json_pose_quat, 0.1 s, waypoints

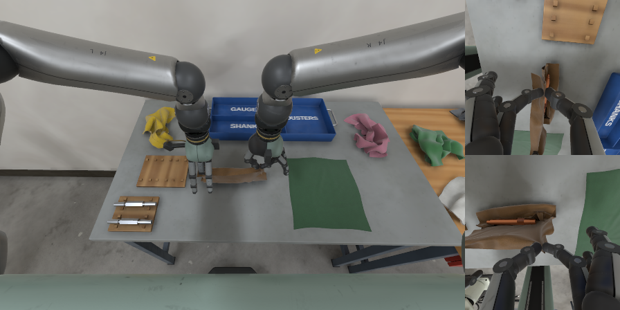R 459 -87 148, -1 1 -100, 0 -100 -1, 0, tips 0 -10 144, 23 77 145, 0 7 145, -23 77 145. L 464 89 131, -1 0 -100, 100 -1 -1, 0, tips 0 12 144, 23 -79 145, 0 -5 143, -23 -77 145. Base. Head 0 54. Camera 129 0 669, 58 0 -81, 0 -100 0
{"right": {"position": [0.459, -0.087, 0.148], "rotation": [0.005, -1.000, 0.000, 0.004], "gripper": 0.000, "thumb": [0.000, -0.010, 0.144], "index": [0.023, 0.077, 0.145], "middle": [0.000, 0.007, 0.145], "ring": [-0.023, 0.077, 0.145]}, "left": {"position": [0.464, 0.089, 0.131], "rotation": [0.002, -0.709, -0.705, 0.002], "gripper": 0.000, "thumb": [0.000, 0.012, 0.144], "index": [0.023, -0.079, 0.145], "middle": [0.000, -0.005, 0.143], "ring": [-0.023, -0.077, 0.145]}, "base": [0.000, 0.000, 0.000], "head": [-0.001, 0.949]}

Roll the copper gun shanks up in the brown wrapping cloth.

{"right": {"position": [0.431, -0.087, 0.127], "rotation": [0.005, -1.000, 0.001, 0.003], "thumb": [0.000, 0.002, 0.138], "index": [0.023, 0.078, 0.145], "middle": [0.000, -0.010, 0.136], "ring": [-0.023, 0.078, 0.145]}, "left": {"position": [0.438, 0.089, 0.111], "thumb": [0.000, 0.000, 0.138], "middle": [0.000, 0.010, 0.136]}, "base": [-0.001, 0.000, 0.000], "head": [-0.003, 0.949]}
